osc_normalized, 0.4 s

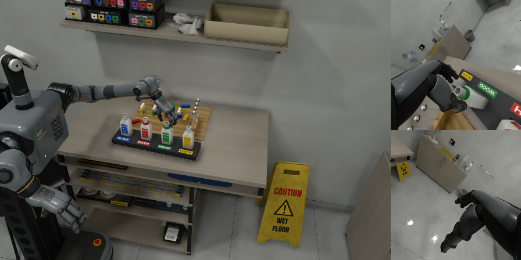R 391 -409 1210, 0 0 -100, 100 0 0, 96, tips 17 -13 122, 29 106 123, 6 107 125, -18 107 121. L 516 410 1004, 10 7 -99, -89 45 -6, 60, tips 17 -8 124, 27 -84 124, 6 -85 124, -13 -40 67. Base. Camera 859 -987 2051, -11 79 -61, 99 16 4

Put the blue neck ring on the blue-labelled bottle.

[0.000, 0.000, 0.000, 0.000, 0.000, 0.000, -1.00, 0.000, 0.000, 0.000, 0.000, 0.000, 0.000, 0.000, 0.000, 0.000, 0.000, 0.000, 0.000, -0.247, 0.408, 0.056, -0.044, 0.043, -0.014, -0.25, 0.000, 0.000, 0.000, 0.000, 0.000, 0.000, 0.000, 0.000, 0.000, 0.000, 0.000, 0.000, 0.000, 0.000, 0.000]
